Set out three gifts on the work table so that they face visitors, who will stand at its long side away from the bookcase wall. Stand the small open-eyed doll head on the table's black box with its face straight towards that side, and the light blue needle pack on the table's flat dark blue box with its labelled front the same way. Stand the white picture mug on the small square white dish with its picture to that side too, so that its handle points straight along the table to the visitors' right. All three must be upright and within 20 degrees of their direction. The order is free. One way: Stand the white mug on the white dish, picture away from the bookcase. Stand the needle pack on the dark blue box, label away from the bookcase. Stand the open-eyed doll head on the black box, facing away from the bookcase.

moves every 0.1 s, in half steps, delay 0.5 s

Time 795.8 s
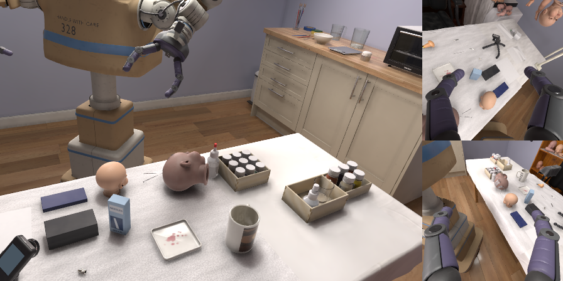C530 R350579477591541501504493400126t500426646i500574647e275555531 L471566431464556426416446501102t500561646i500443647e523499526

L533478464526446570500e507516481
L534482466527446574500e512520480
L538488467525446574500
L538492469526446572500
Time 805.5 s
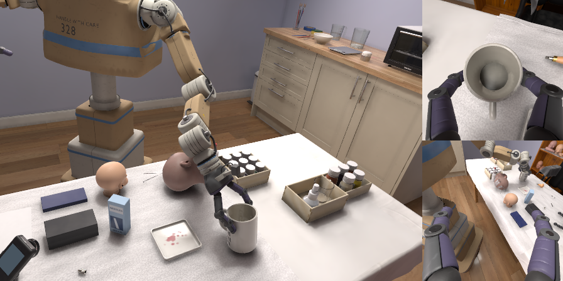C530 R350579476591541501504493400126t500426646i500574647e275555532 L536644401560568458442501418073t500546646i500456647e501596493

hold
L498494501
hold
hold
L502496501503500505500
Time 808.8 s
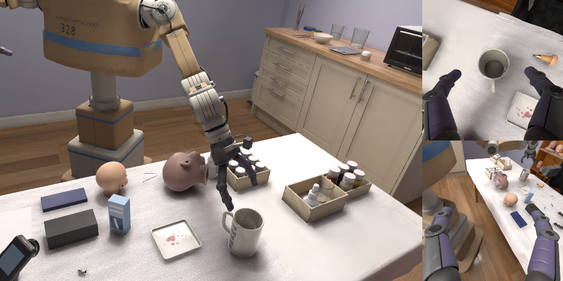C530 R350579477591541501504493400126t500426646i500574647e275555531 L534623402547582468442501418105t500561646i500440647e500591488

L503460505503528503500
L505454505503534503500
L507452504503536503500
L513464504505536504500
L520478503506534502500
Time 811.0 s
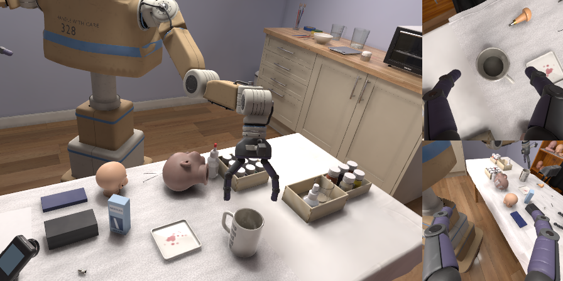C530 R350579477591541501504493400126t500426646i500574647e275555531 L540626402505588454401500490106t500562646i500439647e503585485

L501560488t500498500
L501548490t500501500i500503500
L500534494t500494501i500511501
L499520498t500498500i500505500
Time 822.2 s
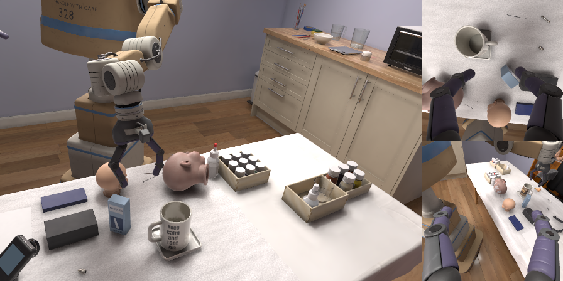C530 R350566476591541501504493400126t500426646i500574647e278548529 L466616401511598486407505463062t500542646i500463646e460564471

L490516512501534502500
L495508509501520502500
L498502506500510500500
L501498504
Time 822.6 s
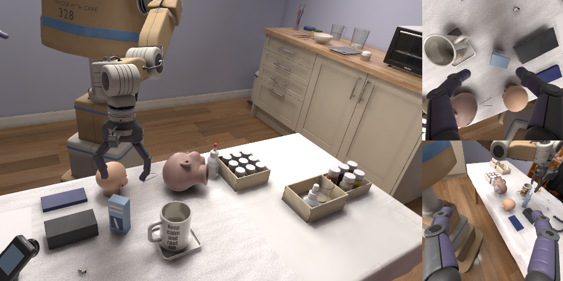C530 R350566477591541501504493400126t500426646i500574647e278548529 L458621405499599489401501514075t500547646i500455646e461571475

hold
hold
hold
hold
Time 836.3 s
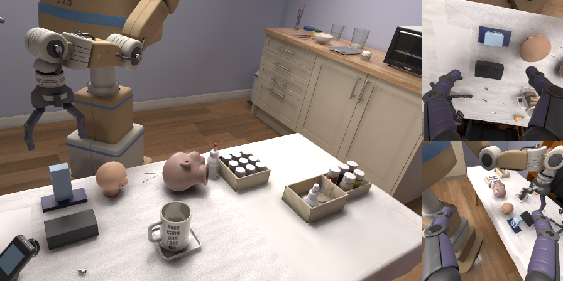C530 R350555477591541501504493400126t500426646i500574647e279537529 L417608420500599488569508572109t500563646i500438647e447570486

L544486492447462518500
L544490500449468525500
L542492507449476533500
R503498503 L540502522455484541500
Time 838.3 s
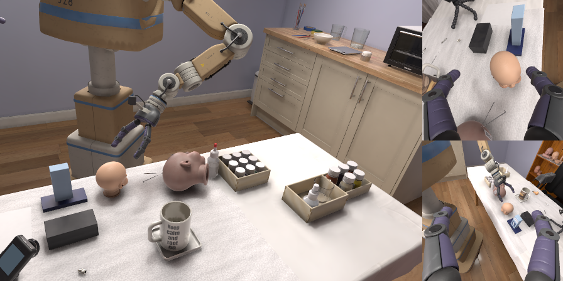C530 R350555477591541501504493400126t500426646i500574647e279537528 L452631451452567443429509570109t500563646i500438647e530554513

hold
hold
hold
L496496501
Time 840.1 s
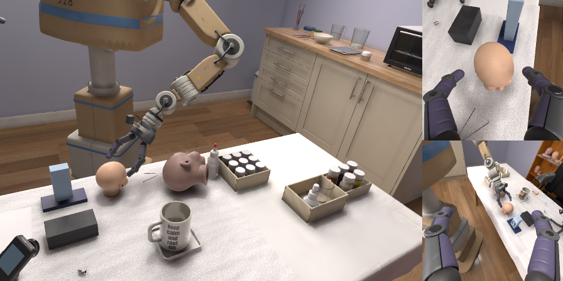C530 R350555476591541501504493400126t500426646i500574647e279537528 L443645444449568447429500570094t500556646i500446646e520567510

hold
L501498502
hold
Lt500494500i500505500
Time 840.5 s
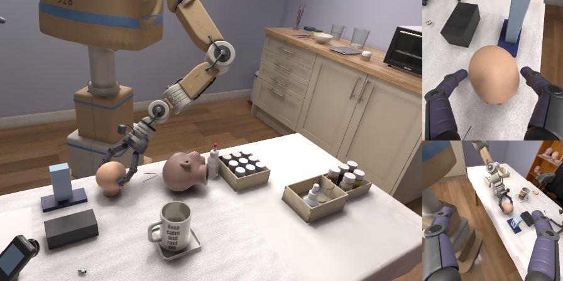C530 R350555476591541501504493400126t500426646i500574647e279537528 L441649442449568448428500570085t500553646i500451647e515570508

hold
Li500505500
Li500505500
Li500505500
Lt500499500i500505500
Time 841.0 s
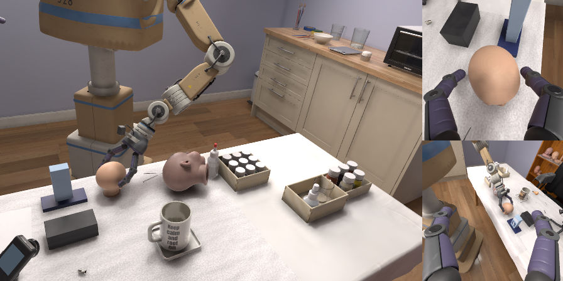C530 R350555476591541501504493400126t500426646i500574647e279537528 L441649442449568447428500570089t500553646i500448647e515570508

Lt500497500i500505500
Lt500501500i500501500
Lt500497500i500505500
Lt500493500i500511500
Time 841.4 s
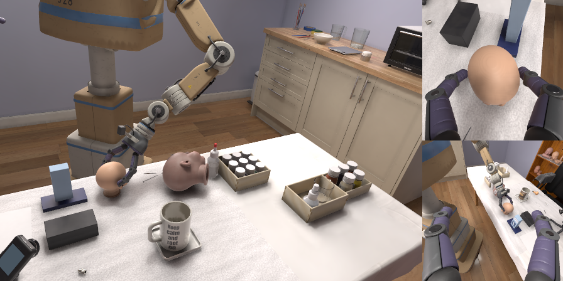C530 R350555476591541501504493400126t500426646i500574647e279537528 L441649442449568447428500570078t500548646i500454647e515570508

L499496502t500490500i500514499
L499492502
L499484502500498500500t500489499i500514498
L500470500499492502500i500515498
L499458498499486502500
L495448495500480500500
L492440492500472500500
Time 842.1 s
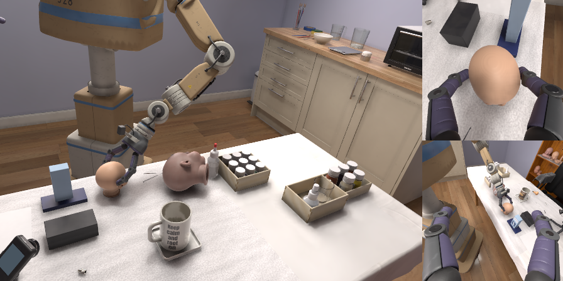C530 R350555476591541501504493400126t500426646i500574647e279537528 L441649442449568448428500570074t500547647i500457647e515570508

L490444483500468500500
L488456476500466500500
L484470462500464500500e458528480
L481482451500464500500e443534474
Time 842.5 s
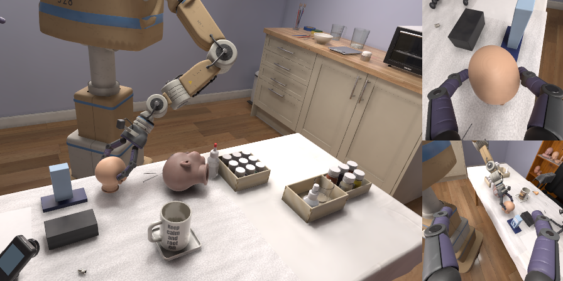C530 R350555476591541501504493400126t500426646i500574647e279537528 L441641441454568443422500563073t500547646i500457647e517569508

L478492444500466500500e431536472
L475494441498464499500
L476496439498464499500e410536473
L475498441500464500500e406528472
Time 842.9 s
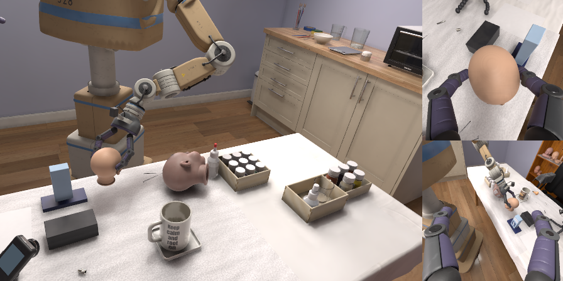C530 R350555477591541501504493400126t500426646i500574647e279537528 L439632434470568433409500541073t500547646i500457647e513572506

L477498442500464500500
L477496440498464499500
L477496440498464499500
L477496440498464499500
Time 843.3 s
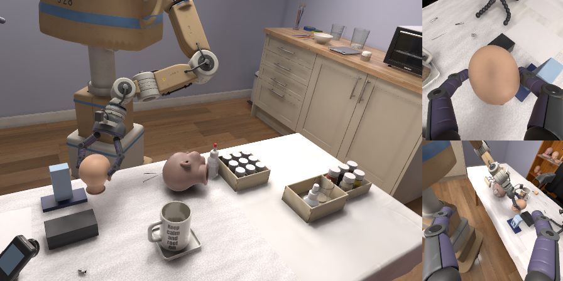C530 R350555476591541501504493400126t500426646i500574647e279537528 L434631420491568428401500513073t500547646i500457647e497579501

L478498444500468500500
L484498454500472500500
L490500470498480499500
L494500484498488499500
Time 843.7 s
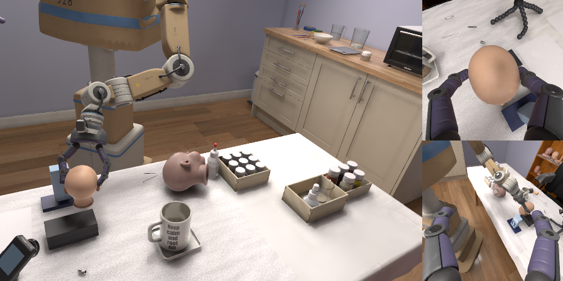C530 R350555476591541501504493400126t500426646i500574647e279537528 L429632406510568428401500486073t500547646i500457647e477580493

L499498496
hold
hold
hold
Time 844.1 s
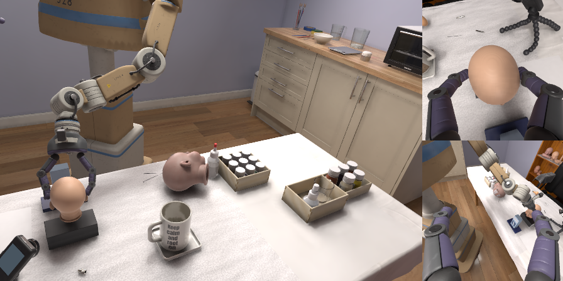C530 R350555476591541501504493400126t500426646i500574647e279537529 L426632397523568431405500468073t500547646i500457647e457575487

hold
L506496502
L508496502
hold
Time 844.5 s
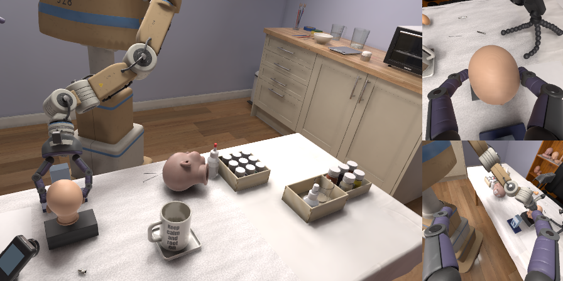C530 R350555476591541501504493400126t500426646i500574647e279537529 L426632397524568431406500467073t500547646i500457647e454573486

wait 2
L503504505
L502514507e475500508
L502518507
L502518507
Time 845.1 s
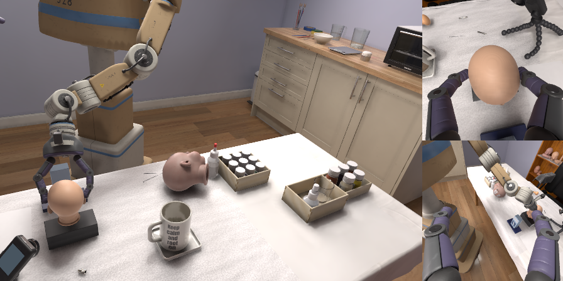C530 R350555476591541501504493400126t500426646i500574647e279537529 L426632397524568431406500467073t500547646i500457647e455574486

L503514505
L501506502
hold
hold
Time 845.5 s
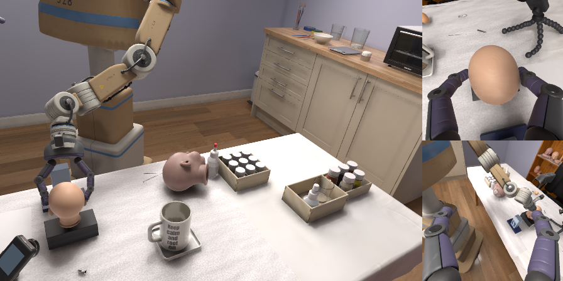C530 R350555477591541501504493400126t500426646i500574647e279537529 L426636397524568431406500467073t500547646i500457647e452574488

Lt500493500i500512499
L503496505t500498500i500504500
Lt500501500i500499500
L502494507t500503500i500497500
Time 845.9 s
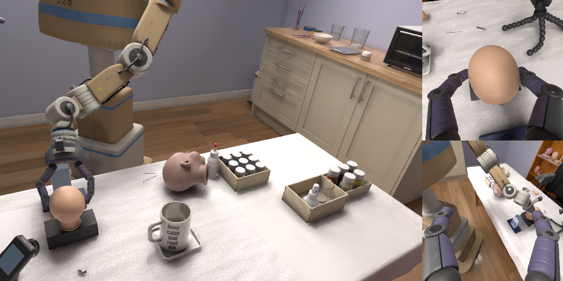C530 R350555477591541501504493400126t500426646i500574647e279537529 L426638397524568431406500467073t500547646i500457647e450574488

L501490511t500505500i500495500
L500484515t500517500i500481500
L495472526t500513500i500484500
L489460539t500507500
L485446552
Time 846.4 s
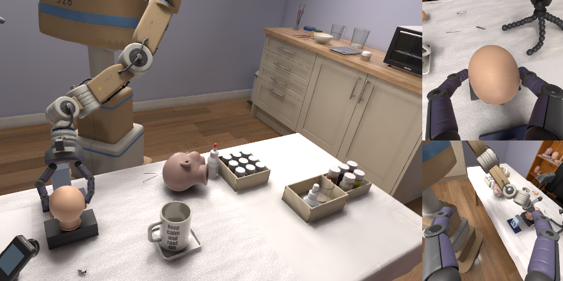C530 R350555476591541501504493400126t500426646i500574647e279537529 L426638398524568431406500467077t500549646i500455647e451574488

L483434560
L481424559
L483418551
L488418542
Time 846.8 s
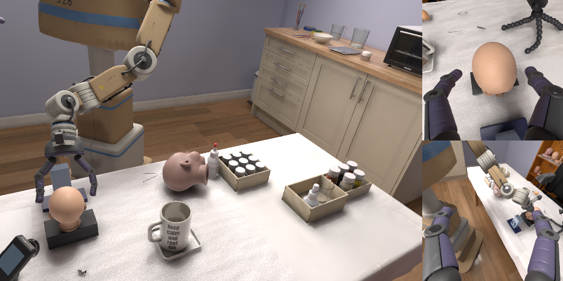C530 R350555477591541501504493400126t500426646i500574647e279537529 L424631404524568431405500467107t500562646i500439647e456577490

L491422531
L496438522
L498458514
L500478508
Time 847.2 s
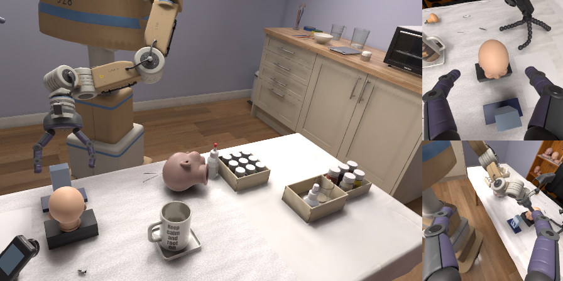C530 R350555477591541501504493400126t500426646i500574647e279537529 L420616416523568431405499468107t500562646i500438647e463574485

hold
hold
hold
hold
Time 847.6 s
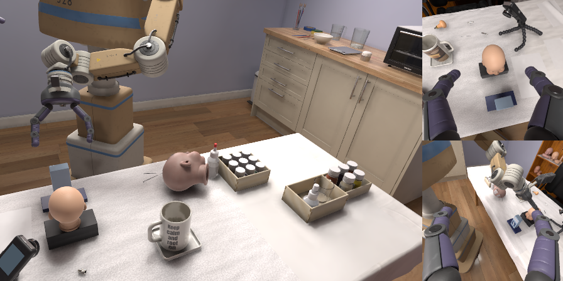C530 R350555476591541501504493400126t500426646i500574647e279537529 L418606420524568431405500468107t500562646i500438647e465565478

hold
hold
hold
hold
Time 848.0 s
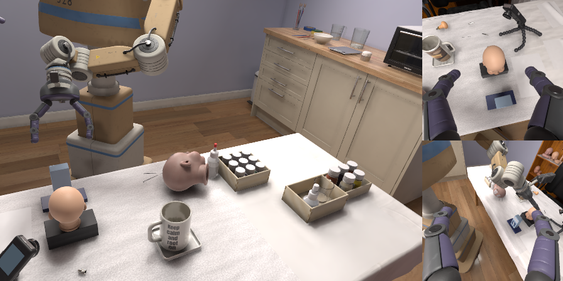C530 R350555477591541501504493400126t500426646i500574647e279537529 L418605420524568431406500467107t500562646i500438647e465564477

hold
hold
hold
hold
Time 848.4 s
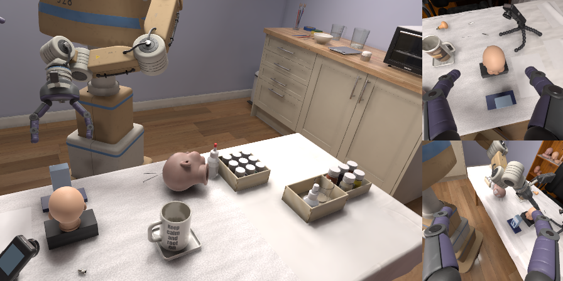C530 R350555477591541501504493400126t500426646i500574647e279537529 L418605420524568431406500467107t500562646i500438647e464564477

done
